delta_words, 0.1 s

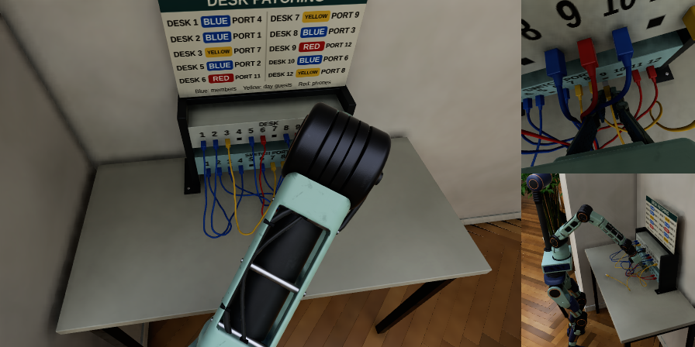R 122 717 624, -7 86 51, 99 0 15, 13. Base. Camera 820, 1 77 64, 100 -2 0

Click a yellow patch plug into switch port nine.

R down 3 away 4 tipaway 0 close 13 B500500500
